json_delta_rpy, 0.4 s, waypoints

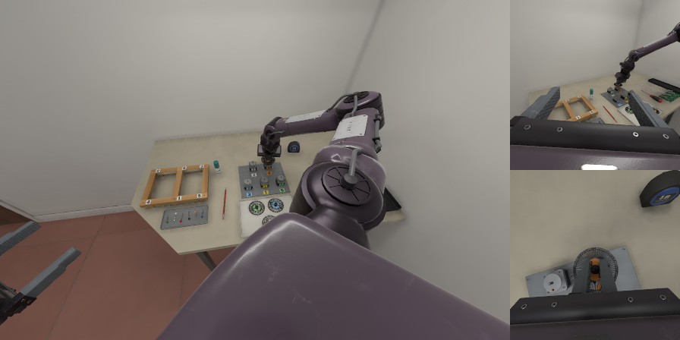R 391 -661 88, 23 -43 -87, -88 -48 0, 14. L 488 47 383, 16 -98 -8, -99 -16 -6, 110. Camera 97 -68 716, 36 -56 -74, -84 -54 0

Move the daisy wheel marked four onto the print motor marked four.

{"right": {"position": {"x": -0.1, "y": -0.2, "z": -5.2}, "grip": 0.00}, "left": {"rotation": {"roll": -0.1, "pitch": 0.0, "yaw": 0.0}}}
